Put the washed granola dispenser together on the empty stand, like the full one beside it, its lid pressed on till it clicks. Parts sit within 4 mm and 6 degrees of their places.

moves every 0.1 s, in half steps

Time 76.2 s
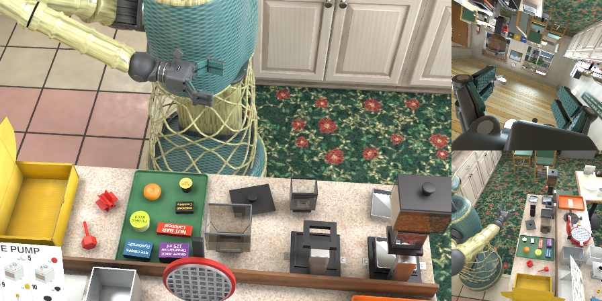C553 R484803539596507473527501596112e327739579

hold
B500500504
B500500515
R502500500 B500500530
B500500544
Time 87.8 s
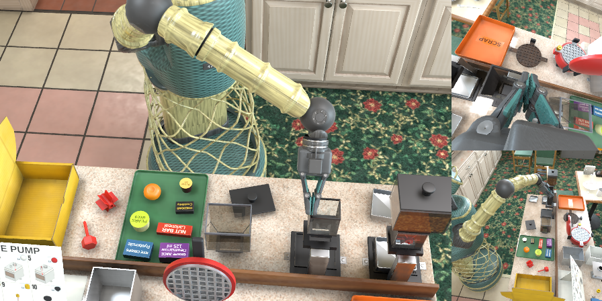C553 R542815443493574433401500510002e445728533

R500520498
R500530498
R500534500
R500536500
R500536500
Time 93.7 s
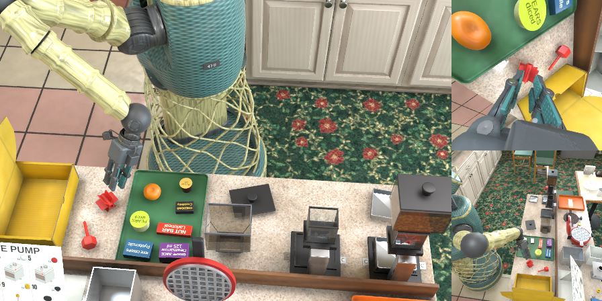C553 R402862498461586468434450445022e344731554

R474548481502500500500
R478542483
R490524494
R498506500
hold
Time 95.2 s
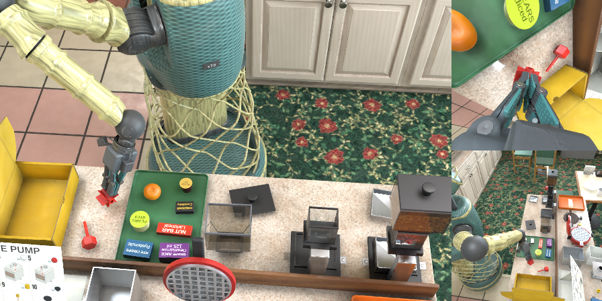C553 R401861494463587469431451446003e342732555

R575426474500510492500
R583436472500510490500
R587442472500510490500
R591446470500512490500
R595450466498512488500
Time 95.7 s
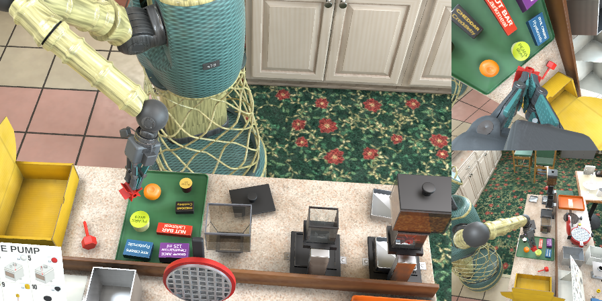C553 R423843486466590473423457453003e356724553

R595454466498512486500
R595456468500514486500
R597458468500514488500
R599460466500514488500
R599460466500516486500
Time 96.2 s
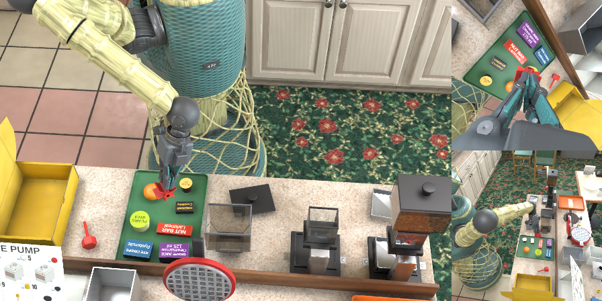C553 R449831478473593477413466464003e373721546

R597462466500516486500
R597464466500516488500
R599466466500514488500e571498474
R599466466500514488500e573500476
R599466466500516488500e571506474
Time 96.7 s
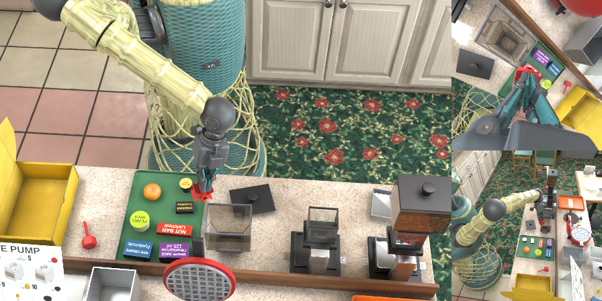C553 R476822469481596481406476477003e392720538

R599468464502516488500e571510474
R599472464502516488500e573512474
R601472464502516488500e575514476
R601472466500514488500e577518476
R601474466500514488500e577522478
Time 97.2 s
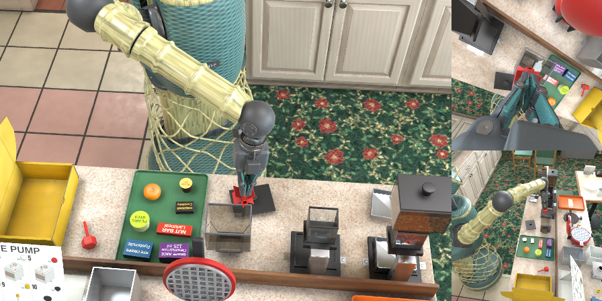C553 R503814459488598486401487491003e412724531

R601474466502514490500e581526478
R601476464502514490500e585528478
R601478464502514492500e589532478
R601480464502512492500e590540480
R603484464502512492500e594546482
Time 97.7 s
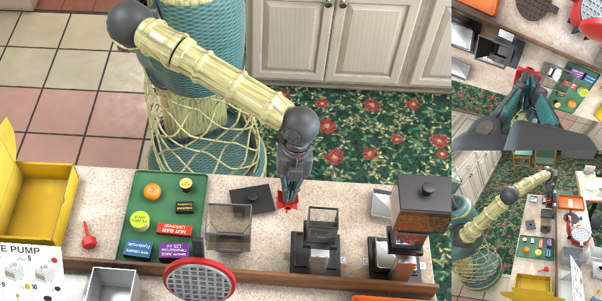C553 R531807450494599490400495504003e436733525

R601490464500510492500e596550484
R585500470500508494500
R565512478500506496500
R534530487
R510542494
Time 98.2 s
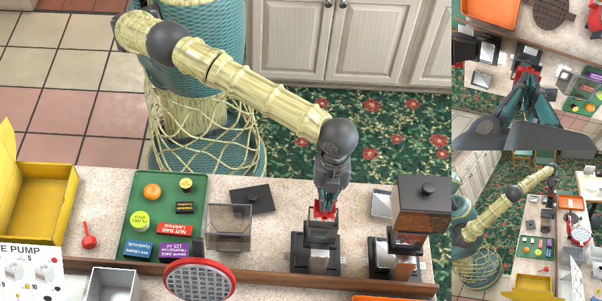C553 R551809443498600492401499510003e456746521

R500528500
R500508500
hold
R498500502
R496500500
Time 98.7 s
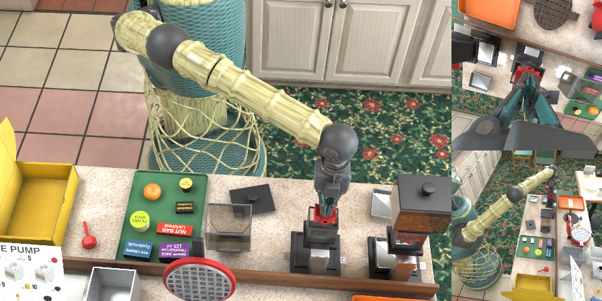C553 R551813443498600492401499510003e455747520

hold
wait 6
R500498502
hold
hold
hold
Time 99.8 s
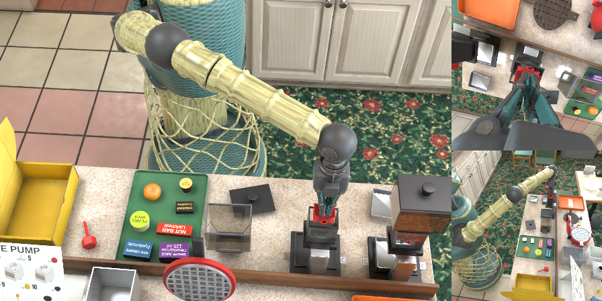C553 R551813443498600492401499510003e455746520

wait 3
R502504500
R502508500498500498500
R502516504
R502518506500500500500
R500522500510500500500
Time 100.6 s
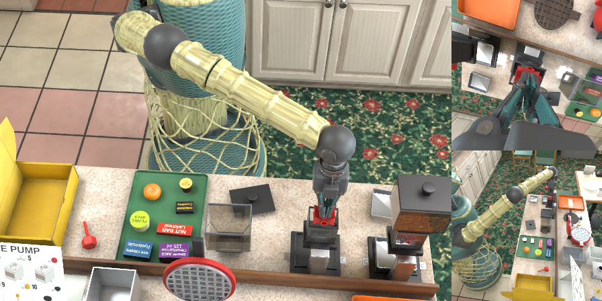C553 R551816444499600491401500510003e454747520

R500528494518500498500
R500534492514500498500e506532482
R500538496e504518490
R502538502e500510494
R500540502e498508494
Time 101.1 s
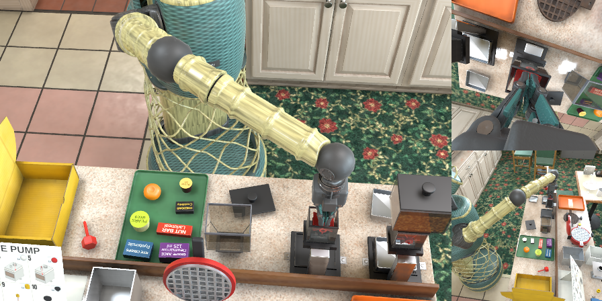C553 R551825443500600500401500510003e456753515

R498534498
R500524500
R500510502
hold
hold
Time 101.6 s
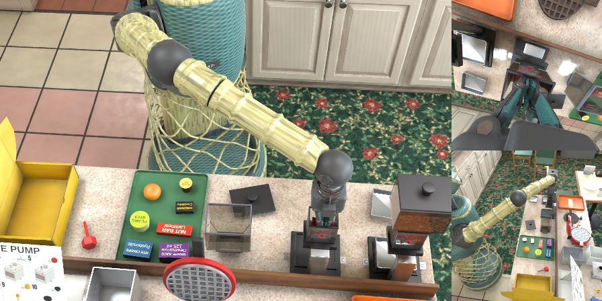C553 R551830443500600500401500510003e455755514

R500500500500500500513
hold
hold
hold
R500484500
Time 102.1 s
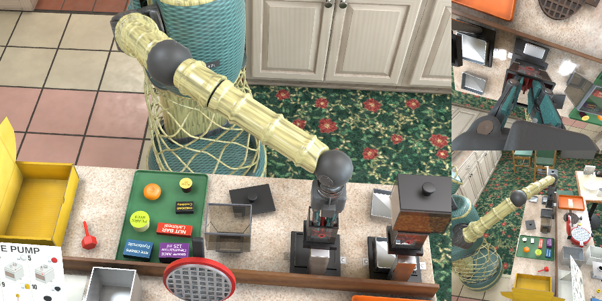C553 R551831443500600500401500510019e455755514

R500458500
R496440502500504500500
R486440504500508500500e482486502
R462456503500514500500e454480497
R430478504500524500500e428464500
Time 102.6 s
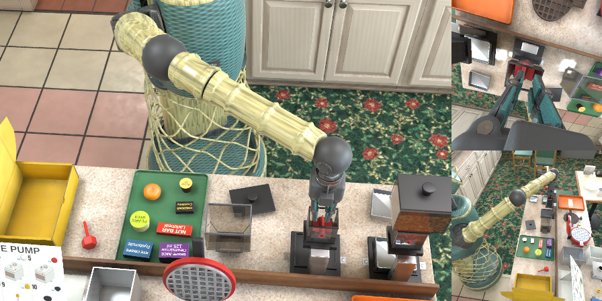C553 R549819443500600499401500514019e451751515

R408492508500532500503e416454506
R404500510500534500500e416454510
R406508510500536502505
R410514508500538502500
R412516506500538502503
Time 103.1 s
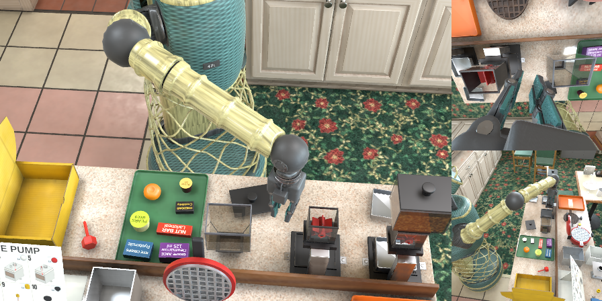C553 R522819445499600499412500547024e429739518

R416516506500538502500e444472519
R422516506500536502503e451472521
R426518506500536502500e454476519
R426518506500538502500e456478519
R428518506500538502500e460478519
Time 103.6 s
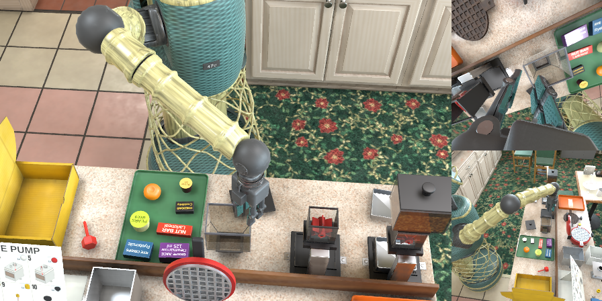C553 R501824446497600499433499574030e414732523

R430518506498536502505e462480519
R432518506498536502500e463480521
R432518506500536502503e468482519
R432518504500538502500e470482519
R434520504498538502503e471484521
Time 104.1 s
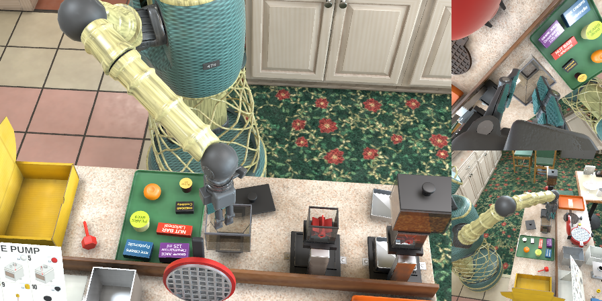C553 R482829448496600499463500593038e404727528

R434520506498536502500e473484521
R434520506498536500500e464492515
R434518504498538500500e450502507
R434520504498538502505e454502507
R434522504498536502500e470494513
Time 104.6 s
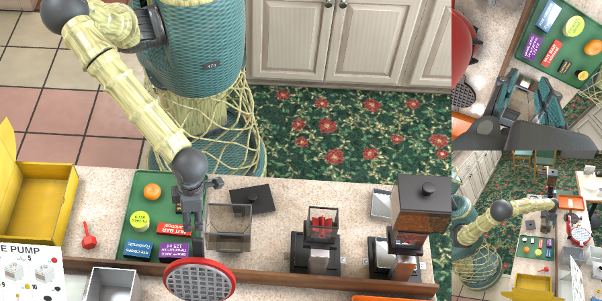C553 R465834449495600498494502600044e394726532

R438520507498536502503
R436520506498536502500
R434522504498536502500
R432524504496538502500e486486518
R434524506496538502505e488488518
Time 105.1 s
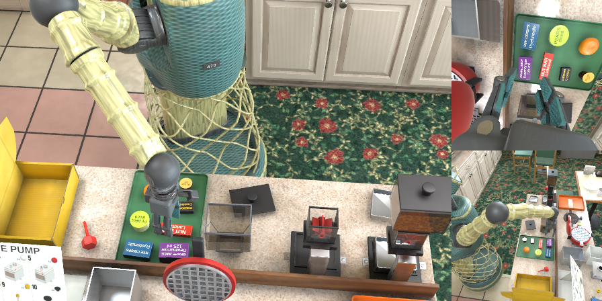C553 R447840450493600498528504596049e388723536

R434522506498536500500e466500511
R432524506498536500503e454510507
R428528504496536502500e466504509
R428528504496538502503e480498512
R430526506496538502500e486494512
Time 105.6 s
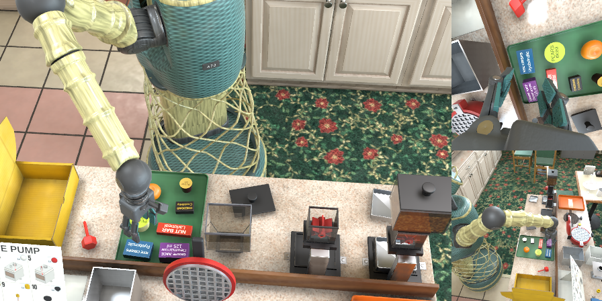C553 R426848451492600497562507578061e379723539

R426528506496536502500e488494510
R420532506498536500500e488498508
R418536506498536500505
R416538506496536502500
R412542506496536502500
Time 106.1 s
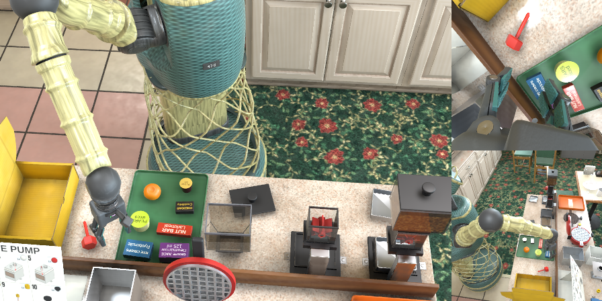C553 R404857453491600497585509552066e374723541

R410546506496536502500e488508496
R426548504496528502500e494510492
R454544503498518502500e500512486
R478532503498510500500e502510486
R492514502e504504492
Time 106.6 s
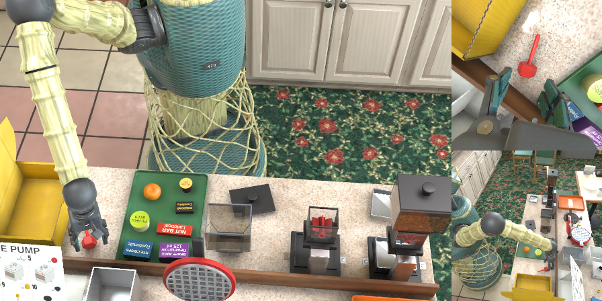C553 R388869454490599497594511531066e372726539

Re504500498
R502498500500500502500
hold
hold
R500498502
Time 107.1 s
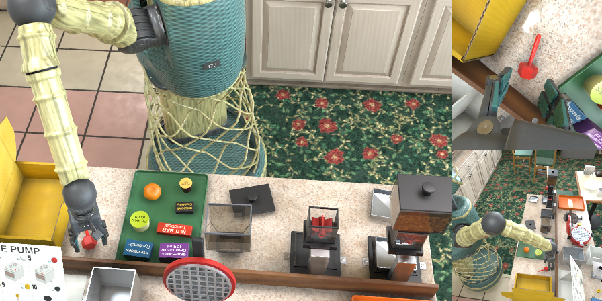C553 R387869454489599497594511531066e373726538

hold
hold
hold
hold
R498516498
R494534498
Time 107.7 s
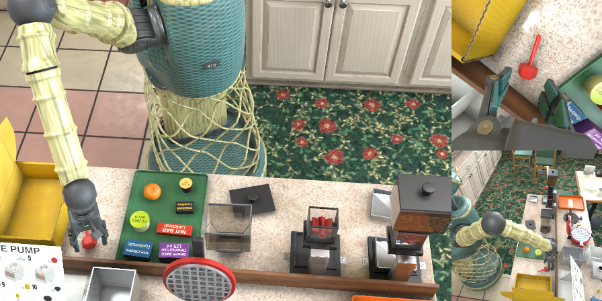C553 R387870454489599497594511531066e373727538

R494544498
R496540498
R498522500
R500506502500498500500
hold
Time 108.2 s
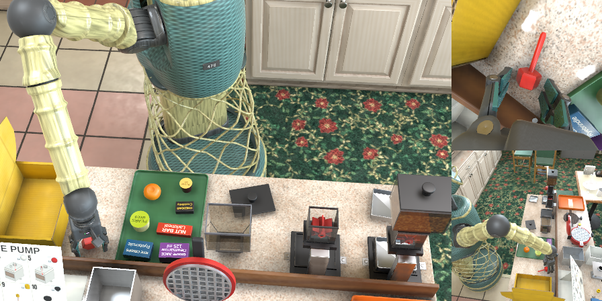C553 R386878453489599497594511532066e373731533

R502500500500500500467
hold
hold
hold
hold
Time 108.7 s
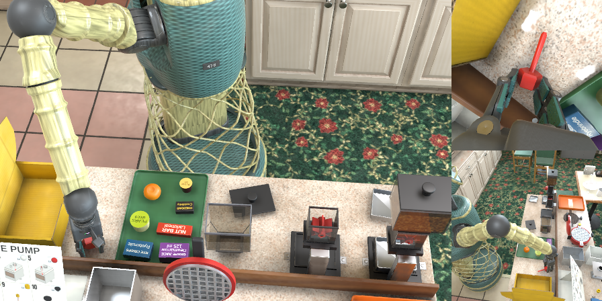C553 R386879453489599497594511532042e373731533

hold
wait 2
R504468502500496500500
R510438502500490498500
R528418509502480498500e485468544
R550414511504470500500
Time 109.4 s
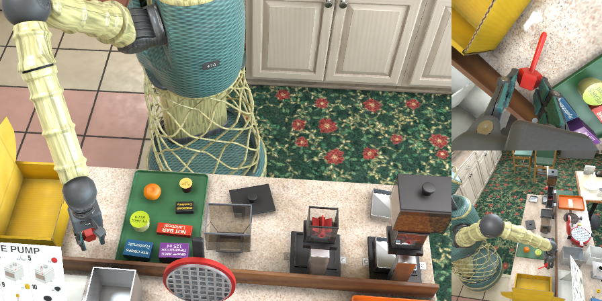C553 R390865454491600496590510542042e370727540

R570420514504466500500
R582432516504464498500
R584444516504462498500e506486518
R584454516504462498500e510488510
R586460516504462498500e506492506
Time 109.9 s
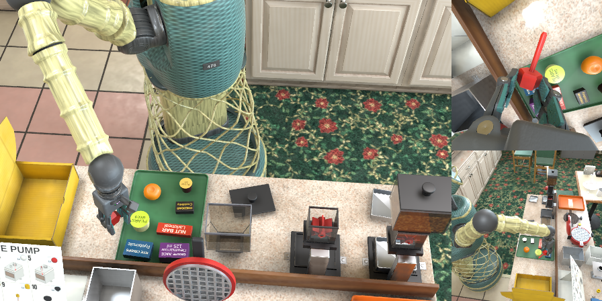C553 R412849458492600497571508570042e371721547

R584464516504462498500e504496502
R580470516502464496500e504500498
R578472516502464496500e506502496
R578474516502462498500e508502492
R580476514502462498500e510504486
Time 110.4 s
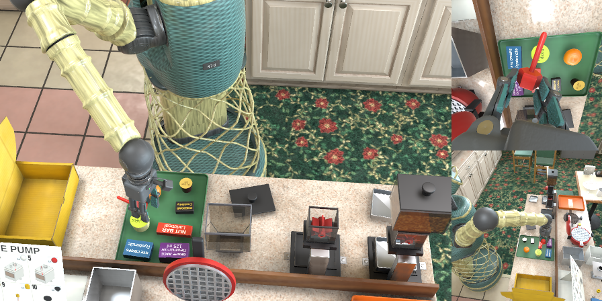C553 R433842463495600497542505591042e373720546

R576478512502462498500e510506486
R574482514502462498500e512508484
R574482514502464496500e512508484
R576482514502464496500e516508482
R574484514502462498500
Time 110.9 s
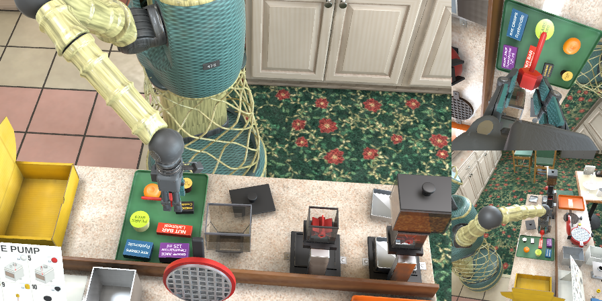C553 R452837466498600498512503599042e378722542

R574486514500462498500
R574486514500462496500
R574486514500464496500e525508479
R574486512500464498500e531506479
R576488514500462498500e531510477
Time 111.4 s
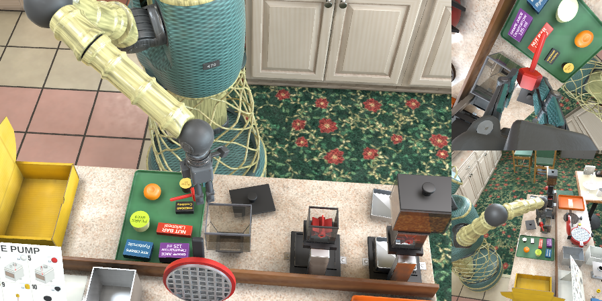C553 R474833470500600498473502596042e384724536

R576490514500462498500e531512477
R574490514500464496500e533514477
R576490512500464496500
R578492514498462498500
R580492512498462498500
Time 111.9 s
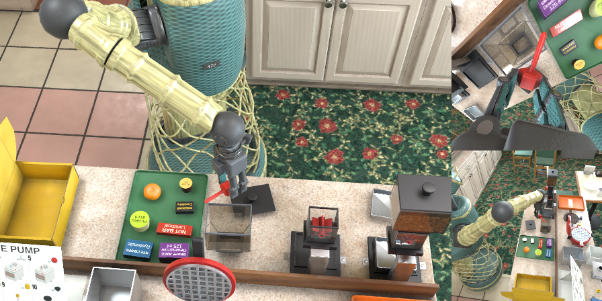C553 R494831473503600498441504581042e394727530

R580494512498462498500e545514477
R582494512498462496500e547514477
R584496514498464496500e549516477
R586496512498464498500e553520477
R588498512498462498500e557522477
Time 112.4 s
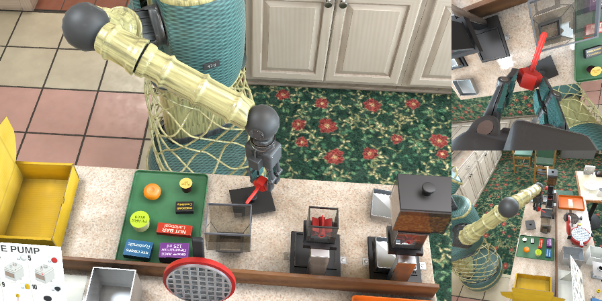C553 R517830477506600498417506555042e407732524

R594500512498462496500e561524477
R596502510498464496500e567526478
R600506508496464498500e573530478
R604512508496464498500e579534478
R602524502496466496500e580540480
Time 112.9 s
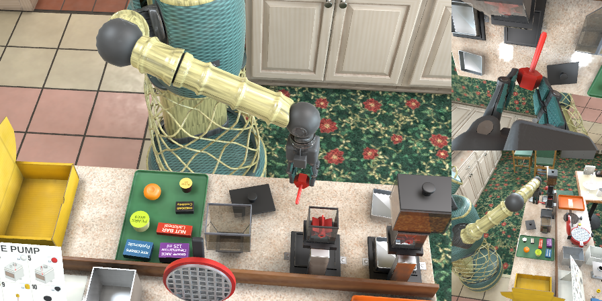C553 R544831479508600498403508524042e427739518

R590530494496470496500e573544480
R556530481498480498500e548540481
R525524475498490498500e522528485
R502514482498496498500e504514490
R500504494e500504498
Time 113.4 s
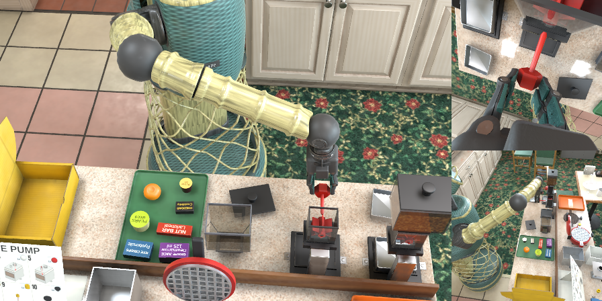C553 R554838475510599498401510510042e438748513

hold
hold
hold
R496500500
hold
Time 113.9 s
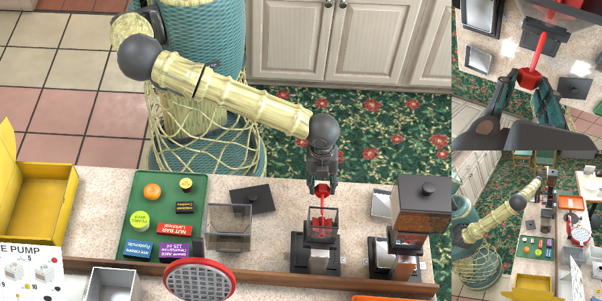C553 R554838475510599498401510510042e438748513

hold
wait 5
R498498494
R496498486500500498500
R497500478
R497500474
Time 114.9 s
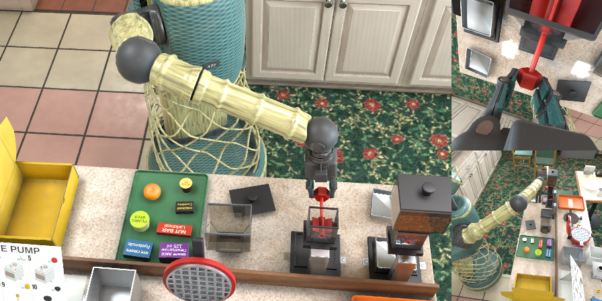C553 R554838471511599498401511511042e437749512

R497500466
R497498456
R495500452e506514492
R495500454
R497498464
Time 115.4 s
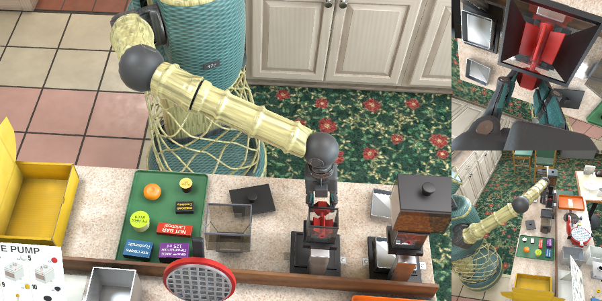C553 R553838460511599499401511510042e439754510

R497500474
R498500486
hold
R500498500498500500500
hold
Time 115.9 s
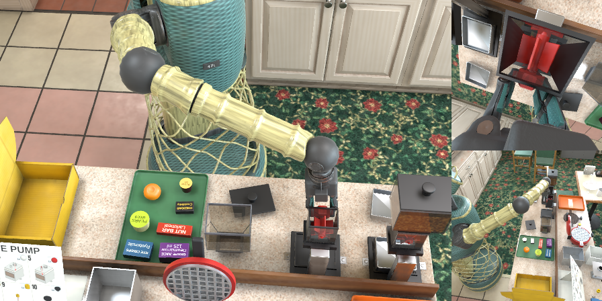C553 R552838457511599498401511510042e439755509

hold
hold
R500500500500500500516
hold
hold
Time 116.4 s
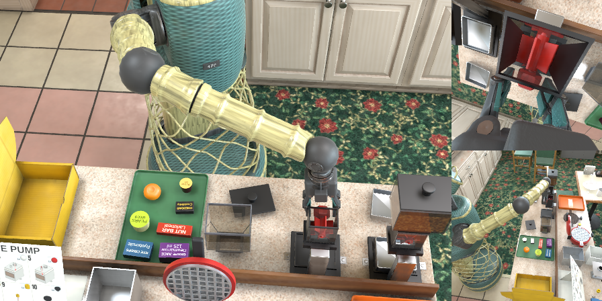C553 R552838457511599498401511510058e439755509

hold
R502498502
R502484510
R501466522
R491444526496500502500
R477434521490500504500e481446532
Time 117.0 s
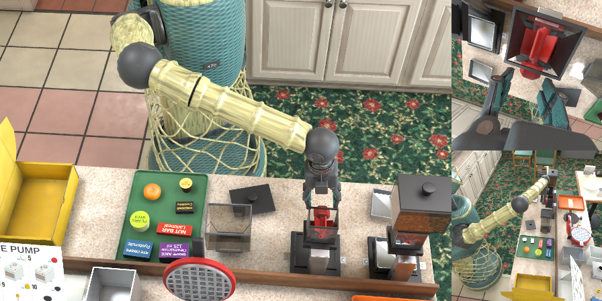C553 R552831461510599497401511510058e437751511

R450438515486500506500
R424454512484500508488
R402478508482500508500
R396500502480498510476e423450532
R396518498480498510500e429458530
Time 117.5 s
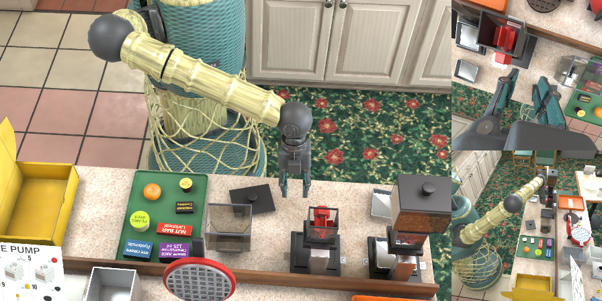C553 R531822463505598480401506508034e420736520

R398530494480500510500e437466529
R400544490482500510500e443478523
R408550486484500510500e456486515
R436552482488500508500e476496503
R466548485494500504500e494504496
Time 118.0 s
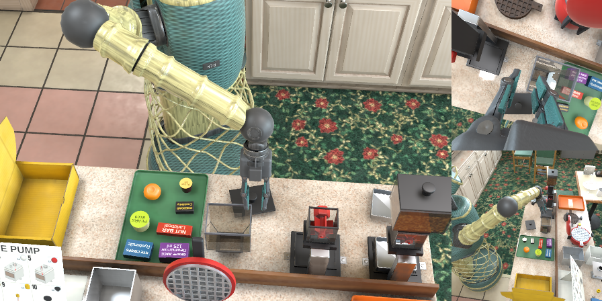C553 R506833460498594465400500507034e407730525

R486532490
hold
hold
hold
hold
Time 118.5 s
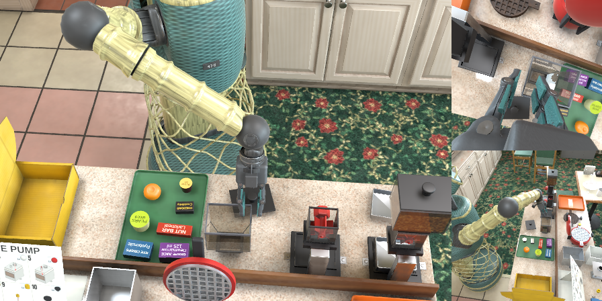C553 R505837459497593464400500507034e407731524

hold
R498520492
R500542484500500502500
R499554478
R498546482
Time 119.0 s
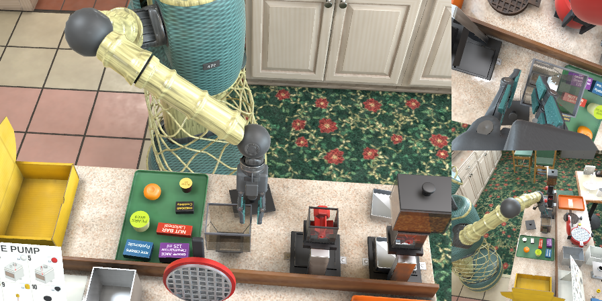C553 R504845455496593464400499507034e409735521

R498526492
R500508498
hold
R500500500500500500466
hold
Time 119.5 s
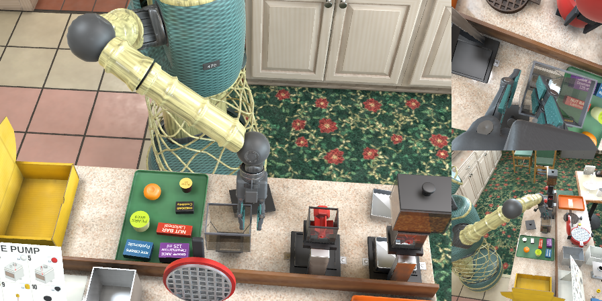C553 R504848454496593464400499507033e410736519

hold
hold
hold
hold
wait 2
R502470502
